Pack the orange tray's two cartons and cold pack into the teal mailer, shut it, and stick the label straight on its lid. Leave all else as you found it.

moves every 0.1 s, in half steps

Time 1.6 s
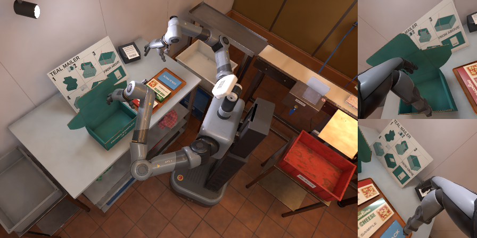C560 R485761512500600500408500538096t517487622i529606624m506607625r482607621e583749533 L446764430500600500592500461096t517513622i529394623m506393625r482393621e477754336

hold
R500496500 L500496500
R500490500e500490500 L500488500e500490500
R501480498e500478500 L500478500e500478500
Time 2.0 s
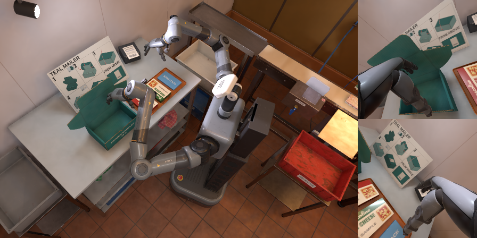C560 R485760512500600500408501538096t517487622i529606624m506607625r482607621e583748533 L446762430500600500592500461096t517513622i529394623m506393625r482393621e477753337

R501468498e502466501 L500468500e501468498
R501458498e500460500 L503460499e500460500
R500450500e498456499 L503452499e499456502
R500452500e496458500 L500452500e499456502
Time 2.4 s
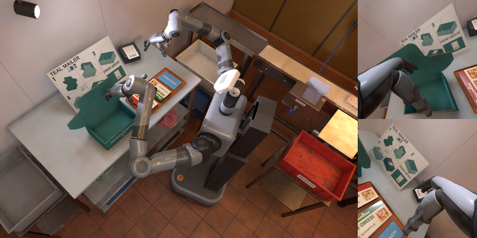C560 R485750512500600500408500538096t517487622i529606624m506607625r482607621e583740533 L446752429500600500592500461096t517513622i529394623m506393625r482393621e477745337

R500452500e497458501 L500452500e499456502
R500454500e500456500 L500454500e500454500
R500456500e500456500 L500456500e500456500
R500456500e500456500 L500456500e500458500
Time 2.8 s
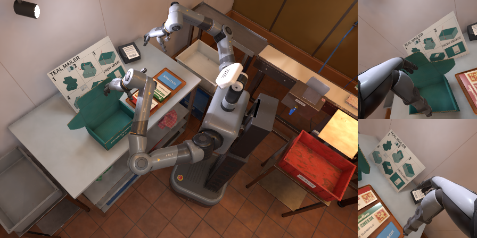C560 R485740512500600500408500538096t517487622i529606624m506607625r482607621e582730533 L446742430500600500592500461096t517513622i529394623m506393625r482393621e477735337

R500456500e500456500 L500456500e500458500
R502458501e500458500 L500458500e500458500
R502456501e500456500 L500456500e500456500
R500456500e500456500 L501458498e501456498
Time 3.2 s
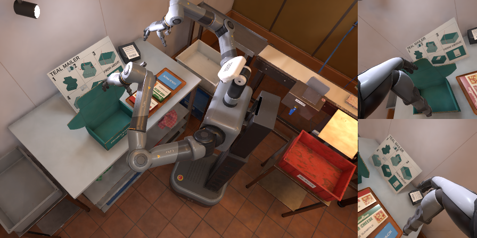C560 R485730512500600500408501538096t517487622i529606624m506607625r482607621e582721533 L446733430500600500592500461096t517513622i529394623m506393625r482393621e477725337

R500456500e500456500 L501458498e501456498
R501458498e500456500 L500458500e500458500
R501458498e500456500 L500456500e500456500
R500456500e500456500 L500456500e500456500
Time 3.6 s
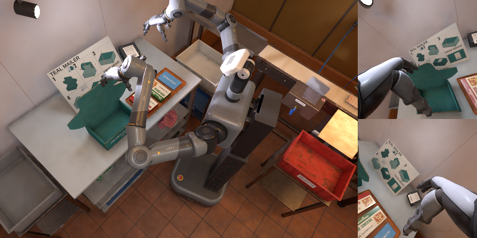C560 R485721512500600500408500538096t517487622i529606624m506607625r482607621e582711533 L446723429500600500592500461096t517513622i529394623m506393625r482393621e477716337

R500456500e500456500 L502456501e500456500
R500456500e500456500 L502458501e500456500
R500456500e500456500 L500456500e500456500
R500460500e503458499 L498460499e501460498
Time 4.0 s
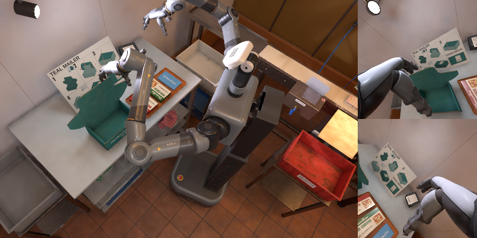C560 R485711512500600500408500538096t517487622i529606624m506607625r482607621e582701533 L446714430500600500592500461096t517513622i529394623m506393625r482393621e477706337

R500468500e503464499 L500468500e501466498
R500478500e503472502 L501478498e499474497
Re503484502 L500488500e501482498
Le500494500
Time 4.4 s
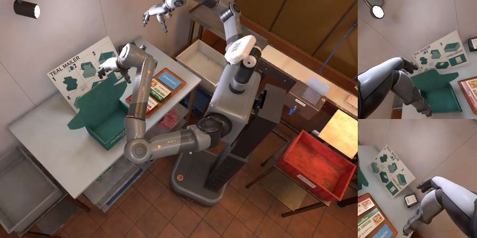C560 R485708512500600500408501538096t517487622i529606623m506607625r482607621e583695533 L446710430500600500592500461096t517513622i529394623m506393625r482393621e477700336

hold
hold
hold
R501498498
B500500498
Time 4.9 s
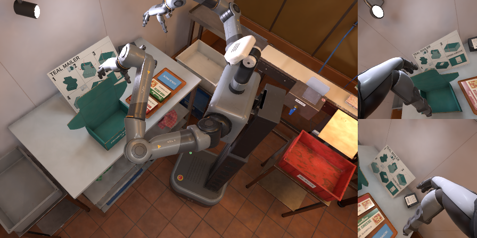C560 R485708512500600500408500538096t517487622i529606623m506607625r482607621e583695533 L446710430500600500592500461096t517513622i529394623m506393625r482393621e477700336

B500500492
B500500483
B500500474
R502500504 L502500504 B500500467
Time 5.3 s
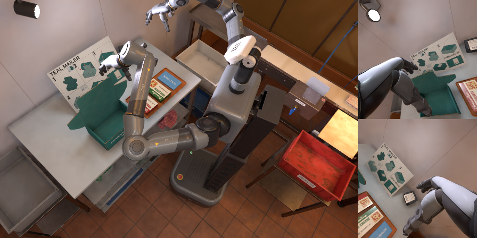C560 R489708516500600500409501542096t517487622i529606623m506607625r482607621e589695533 L447710435500600500590500457096t517513622i529394623m506393625r482393621e474700341

B500500460
R503498502 B500500454
L502498501 B500500448
B500500443
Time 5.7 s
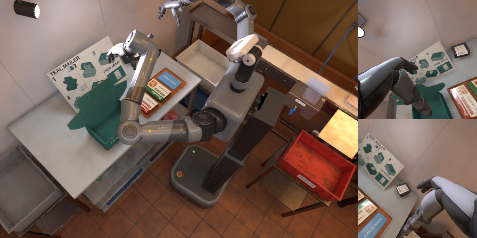C560 R506708529500600500416500554096t517487622i529606623m506607625r482607621e607695532 L453710454500600500584500445096t517513622i529394623m506393625r482393621e467700357

R502500501 B500500437
R503500502 B500500432
B500500427
B500500424
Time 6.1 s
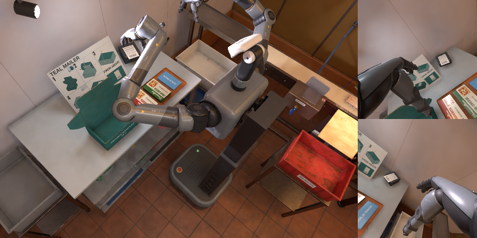C560 R533708543500600499429501570096t517487622i529606623m506607625r482607621e633695525 L466710481500600500571500429096t517513622i529394623m506393625r482393621e460700383

B500500421
L503500499 B500500418
B500500416
B500500416
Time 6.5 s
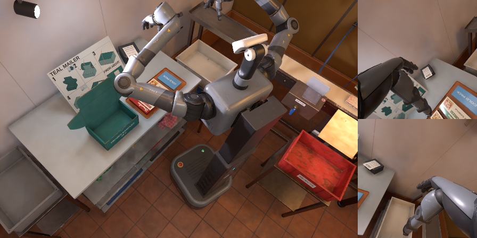C560 R569708551500600499448501585096t517487622i529606623m506607625r482607621e661695510 L489710507500600500552500414096t517513622i529394623m506393625r482393621e459700414

B500500416
B500500417
B500500419
B500500421
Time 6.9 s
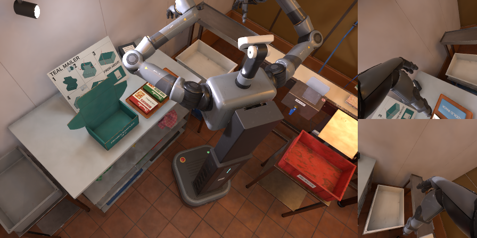C560 R607708551500600499471501596096t517487622i529606623m506607625r482607621e685695488 L519710529500600500528500404096t517513622i529394623m506393625r482393621e466700446

B500500424
B500500427
B500500430
B500500436
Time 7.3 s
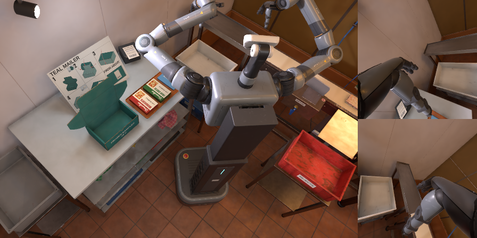C560 R639708543500600499493501600096t517487622i529606623m506607625r482607621e702695464 L548710541500600500506500400096t517513622i529394623m506393625r482393621e479700471

L498498499 B500500442
B500500449
B500500454
B500500461
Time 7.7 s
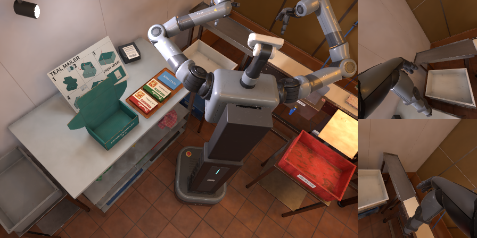C560 R662708532500600500509500600096t517487622i529606623m506607625r482607621e710695445 L571710545500600500490500400096t517513622i529394623m506393625r482393621e491700488

R497500501 L497500501 B500500468
R497500501 B500500476
B500500483
R494498501 L496500500 B500500491
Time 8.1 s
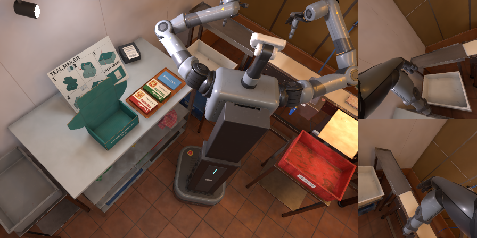C560 R672708526500600500517500599096t517487622i529606623m506607625r482607621e713695435 L583710546500600500482500402096t517513622i529394623m506393625r482393621e498700495

B497500497
R497500501 B486500501
B471500501
B457500501
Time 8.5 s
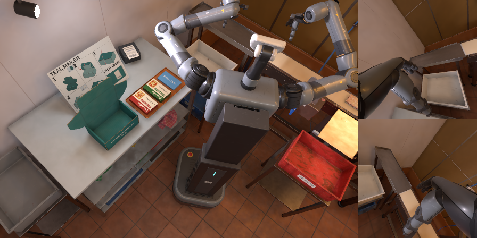C560 R671709522500600499517501598096t517487622i529606623m506607625r482607621e712695429 L582711542500600499482499402096t517513622i529394623m506393625r482393621e497700489

B448500500
B446500500
B448500500
B457500500
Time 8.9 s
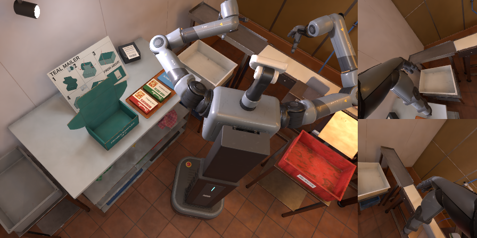C560 R666707495500600500517500598096t517487622i529606623m506607625r482607621e708695406 L577709515500600501482501402096t517513622i529394623m506393625r482393621e493700467

B469500501
B486500501
B497500503
B501500509
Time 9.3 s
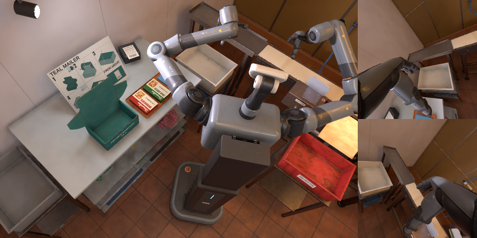C560 R665707489500600500517500599096t517487622i529606623m506607625r482607621e707695398 L576710509500600500482500402096t517513622i529394623m506393625r482393621e492700459

B501500518
B500500526
L494498494 B500500534
R495496497 L493498496 B500500541
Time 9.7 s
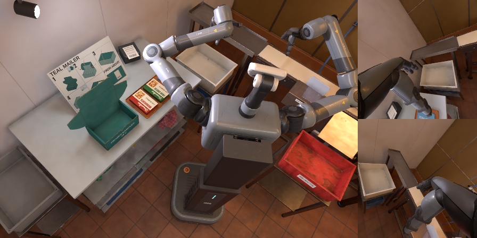C560 R656708495500600500510500599096t517487622i529606623m506607625r482607621e704695407 L566710509500600500489500401096t517513622i529394623m506393625r482393621e485700452

R496500502 B500500547
B500500553
B500500559
R498498499 L498500499 B500500565
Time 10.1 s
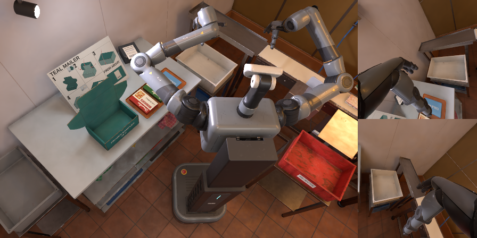C560 R634708506500600499494501600096t517487622i529606623m506607625r482607621e696695427 L543710505500600500505500400096t517513622i529394623m506393625r482393621e473700436

B500500569
B500500572
B500500576
R500500500 B500500580
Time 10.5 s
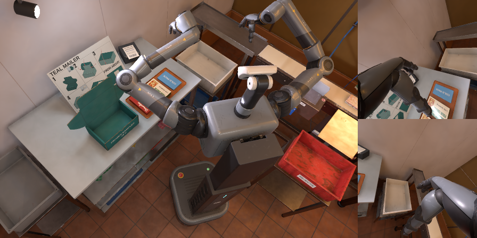C560 R602708514500600499473500596096t517487622i529606623m506607625r482607621e680695451 L513710493500600500527500404096t517513622i529394623m506393625r482393621e460700411

L498500499 B500500582
B500500583
B500500584
B500500583
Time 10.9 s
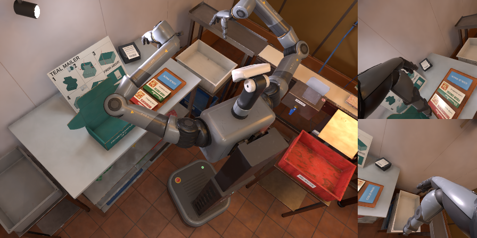C560 R564708515500600499450501586096t517487622i529606623m506607625r482607621e656695473 L484710472500600500550500413096t517513622i529394623m506393625r482393621e453700379

B500500582
L503498499 B500500581
B500500578
B500500575
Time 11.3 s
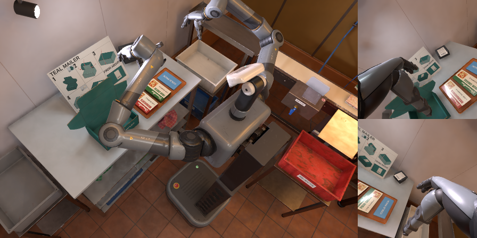C560 R529708507500600499430501572096t517487622i529606623m506607625r482607621e627695488 L461710446500600500569500428096t517513622i529394623m506393625r482393621e453700348

B500500571
B500500566
B500500561
B500500555
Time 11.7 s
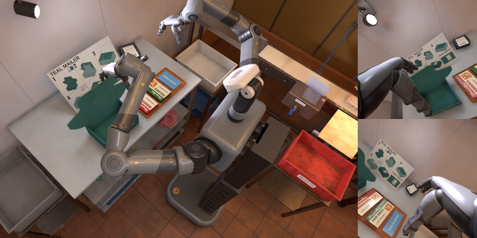C560 R501708493500600500417501556096t517487622i529606623m506607625r482607621e602695495 L447710420500600500582500443096t517513622i529394623m506393625r482393621e460700323

L503500502 B500500549
B500500542
R503500502 B500500535
R503500502 B500500528
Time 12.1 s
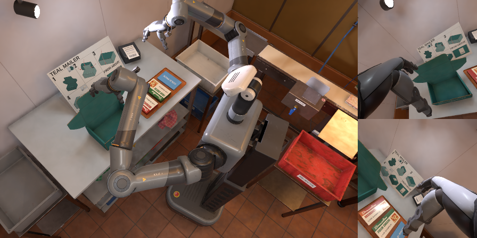C560 R485708482500600500410501544096t517487622i529606623m506607625r482607621e585695497 L441710402500600500589500455096t517513622i529394623m506393625r482393621e467700307

B500500520
R502500501 L501498503 B500500512
R503500502 L502500504
L502500504
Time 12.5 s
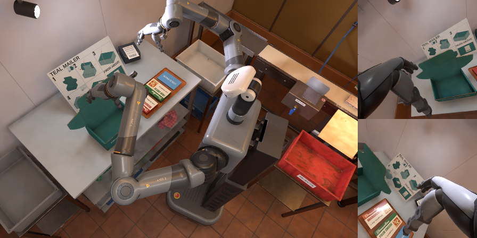C560 R481708478500600500409500540096t517487622i529606623m506607625r482607621e580695497 L440710396500600500591500459096t517513622i529394623m506393625r482393621e469700302

hold
hold
hold
hold
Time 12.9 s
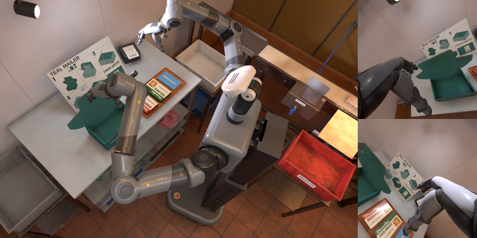C560 R481708478500600500409500541096t517487622i529606623m506607625r482607621e580695497 L440710397500600500591500459096t517513622i529394623m506393625r482393621e469700303

R499500497
R498504492494500501500
R493510477483500504500
R489518460471502508500
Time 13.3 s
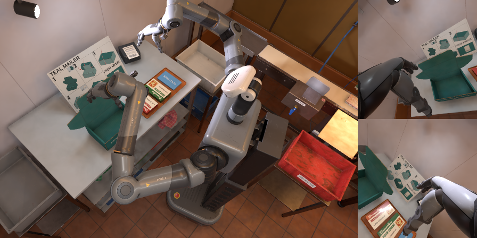C560 R480709476499600494409502541096t517487622i529606623m506607625r482607621e580696497 L440710397500600500591500459096t517513622i529394623m506393625r482393621e469700303

R488520443459504510500e511512502
R486520428446508511500e515514502
R486516416433512510500e515518502
R486506412419518506500e517524503
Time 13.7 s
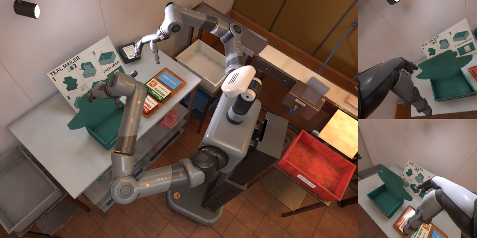C560 R477712459490590457411511544096t517487622i529606623m506607625r482607621e582699497 L440710397500600500591500459096t517513622i529394623m506393625r482393621e469700303

R488492413405524502500e520528503
R487478422392532497500e527530502
R483466440381540488500e529528502
R477456469372548480500e532528501
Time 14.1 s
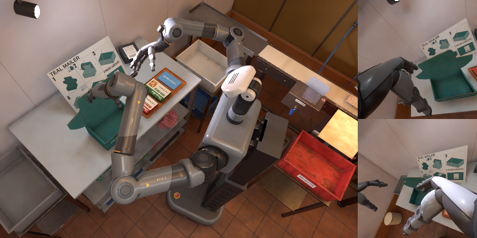C560 R473706441475535410423549540096t517487622i529606623m506607625r482607621e587705498 L440710397500600500591500459096t517513622i529394623m506393625r482393621e469700303

R471458506365554471500e533530499
R465472542360558464500e534528498
R462496577358560455500e533526497
R465532607359564451500e536526494
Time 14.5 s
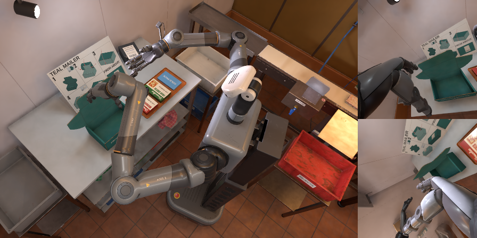C560 R464698449435459436452587493096t517487622i529606623m506607625r482607621e594711497 L440710397500600500591500459096t517513622i529394623m506393625r482393621e469700303

R473570624361568447500e534522495
R487606628367568444500
R507636622375570444500
R528656607384570448500
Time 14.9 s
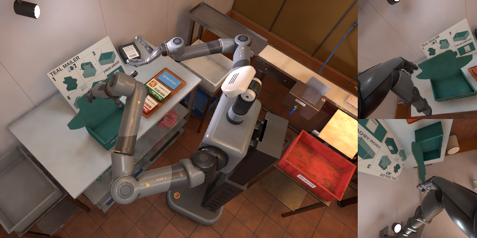C560 R460719479407471521465564432096t517487622i529606623m506607625r482607621e601714496 L440710397500600500591500459096t517513622i529394623m506393625r482393621e469700303

R549666584397568451500
R565664563408566451500e529506492
R573650542422560455500e523502493
R572630523437552461500e518500494
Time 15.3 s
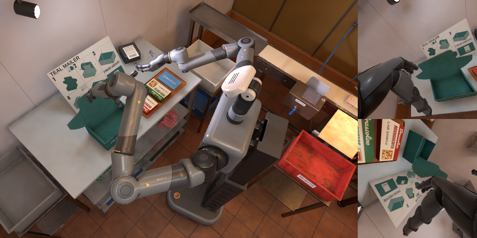C560 R474756495429533562444527422096t517487622i529606623m506607625r482607621e607716494 L440710397500600500591500459096t517513622i529394623m506393625r482393621e469700303

R568604511450544467500e515500495
R555576503465534474500e509502496
R538550500477522481500e506498499
R520524498487512490500
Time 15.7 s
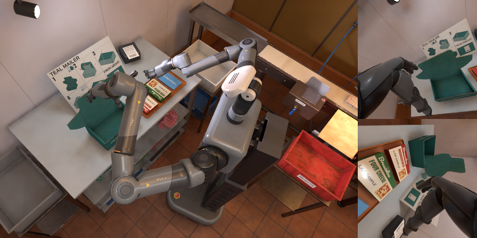C560 R487775497456563564429519432096t517487622i529606623m506607625r482607621e610717493 L440710397500600500591500459096t517513622i529394623m506393625r482393621e469700303

hold
R500500500
R500500500
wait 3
Rt500498499i500503498m500501499
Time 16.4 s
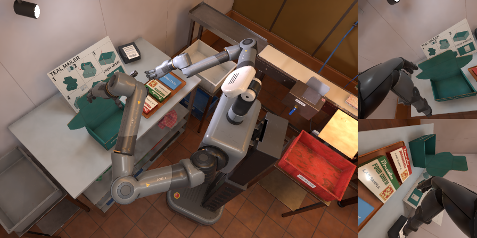C560 R488776497458565563428519433096t517487622i529606623m506607625r482607621e610717493 L440710397500600500591500459096t517513622i529394623m506393625r482393621e469700303

Rt500491496i501511495m500507497r500503498
Rt500483491i502517490m500515491r499511494
Rt500479487i502521485m500517489r498515490
Rt500484488i502515488m500516487r498516489
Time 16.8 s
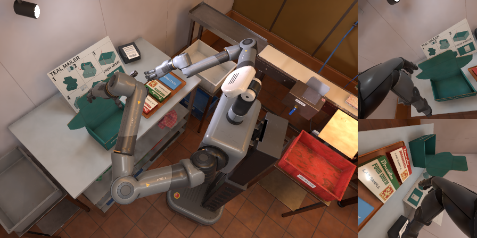C560 R488776497458565563428519433096t517471614i531621616m506620617r481616616e610717493 L440710397500600500591500459096t517513622i529394623m506393625r482393621e469700303

Rm500511491r499510492
Ri501504495m500506494r499508493
Rr499506495
Rt500501501i499495504m500498502r500498502 Lt500499500i500501500m500502500r500502500
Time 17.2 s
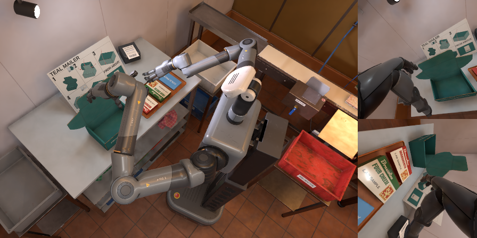C560 R488776497458565563428519433096t517463607i532629607m506631607r480629606e610717493 L440710397500600500591500459096t517513622i529394623m506393625r482393621e469700303

R495504492495500497500t500506505i499489509m500492507r501491508 L488508497503502499500t500493502i499507501m500507500r501507500
R488512481486500492500t500510509i498487510m500489510r501488510 L470520496508504498500t500489502i499511501m500512500r501512500
R474526465471498482500t500510508i498487509m500488509r501487509 L440540491515506495500t500486501i499514501m500512500r501512500
R460538450459498475500t500512506i499494504m500489508r501494504 L411560485520508494500t500487500i499512500m500512500r501512500
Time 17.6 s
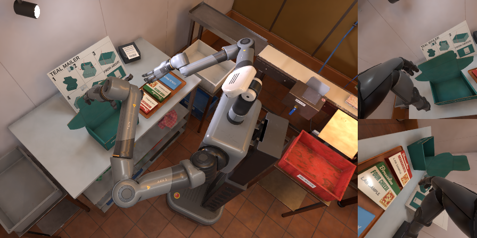C560 R486780492463575555429516431096t517472615i530616617m506620617r481617615e605717495 L434714396502600506590501456081t517502624i528406625m506404625r483404621e470704300

R452544440451498470500t500509504i499495503m500494504r501495503 L393574483526510492500t500490500i499512500m500512500r501512500
R449548434448498466500t500505503i500498501m500499500 L387578482529512492500t500489500i499511500m500512500r501512500
R450550432447496465500t500504502i500492503m500498499 L387578482530512493500t500487500i499512500m500512500r501512500e507542488
R454550434444496465500t500495497i500499500m500498501 L386578486530512493500t500497500i500501500m500501500r500505500
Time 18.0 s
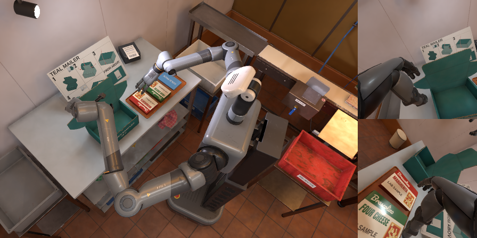C560 R476791477484596522433506426096t517481619i530611621m506615620r481613618e585728496 L410730393510596525586504449052t517488624i527420625m506419625r484419621e472714295

R458544442450498471500t500500499i500501500 L386578486529510494500t500487498i500506499m500503499r500505500
R465538453461500476500t500501500 L387578485528510493500t500499500i500503500m500504500r500503500
R478524470476500485500 L401568486525510494500t500497500m500505500
R493508489491500495500 L422552490521508496500t500500501m500500501
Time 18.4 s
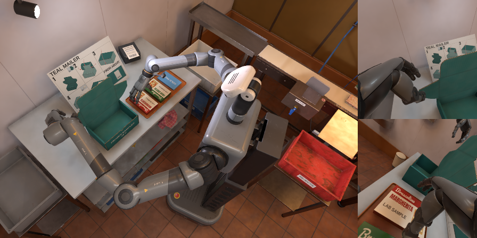C560 R469799466502600493434496425096t517481619i530612620m506613622r481613618e569737491 L387746391518589542582510443041t517482624i526425625m506423624r485424621e470723304

L434544490518506497500t501485498i499508499m500502500
L450534493515504498500t500497500i500502500
L477518500t500503500i500498500
hold
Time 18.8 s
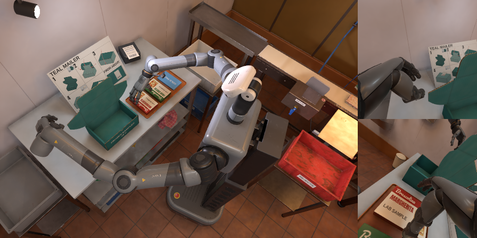C560 R469799466502600492434496425096t517482619i530612620m506613622r481613618e569737491 L376754390522583551580515441034t517477623i526428625m506425625r485424621e467723317

hold
hold
hold
R501508498
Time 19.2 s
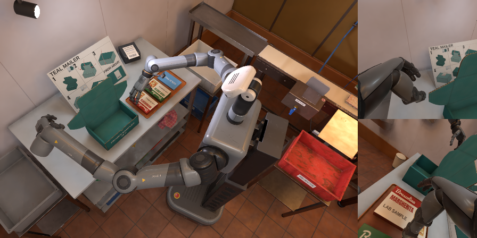C560 R469799465502600492434496425096t517482619i530612620m506613622r481613618e569737491 L376753390521583551580515442040t517481624i526425625m506425625r485424621e467723317

R502516497
R503530495
R504542493
R503548495
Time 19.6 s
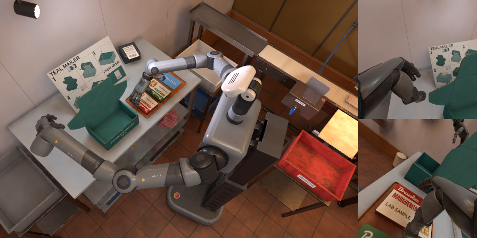C560 R470806464502600492434496425096t517482619i530612620m506613622r481613618e569740490 L376754390521584551580515442040t517481624i526425625m506425625r485424621e467723317

R501544498t500503502i500496503m500497502r500497502
R499528497t500509504i499491504m500492503r501491503
R499514497t500513504i499487504m500488503r501487502
Ri499489502m500488501r501488501
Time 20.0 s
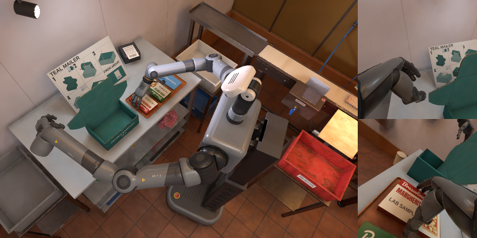C560 R470812464502600492434496425096t517487622i529604624m506605624r482604621e568743488 L376754390521584551580515442040t517481624i526425625m506425625r485424621e467723317

R499500497t500499500i500503499m500489500
Rt500507502i500495502m500500501r500498501
Rt500524505i499486503m500498501r500496501
Rt501541505i498476504m500494501r500495501
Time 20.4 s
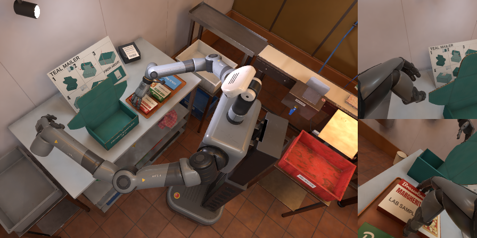C560 R470812464502600492434496425096t517487622i529602625m506602625r483601621e568743488 L376753390521584551580515442040t517481624i526425625m506425625r485424621e467723317

R500500500t501542503i498476503m500490500
R500500500497498501500t501545503i498472501m500486500
Ri498472501r500494501
Ri498472501m500486500
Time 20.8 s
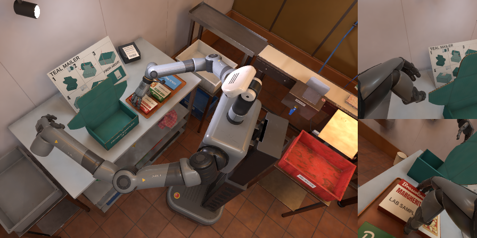C560 R470812464502600492435495424096t517488622i528600624m506600625r483601621e568743488 L376753390521584551580515442040t517481624i526425625m506425625r485424621e467723317

R500502500500500500500i498474501m500487500r500494501
hold
hold
R500492500
